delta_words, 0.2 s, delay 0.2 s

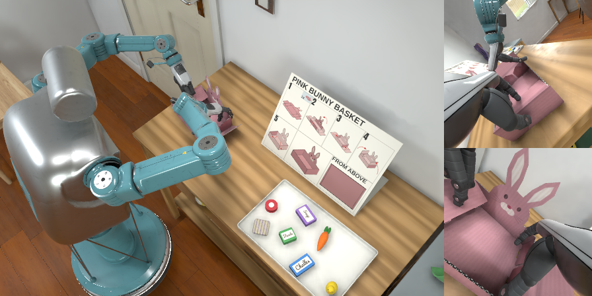R -139 1227 944, -3 100 -2, 81 4 58, 96, tips 15 -38 105, 21 80 125, 2 121 122. L -239 1217 1081, 12 98 -17, -57 21 80, 22, tips 15 -22 124, 15 -75 126, 6 -43 74. Base. Camera 1268, -7 83 56, 100 8 0

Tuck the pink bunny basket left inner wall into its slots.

R down 8 tipright 1t501502502i500500501m500492503 L right 2 down 6 tipaway 5 tipleft 3 close 1t500500500i500503500m500500500 B500500500
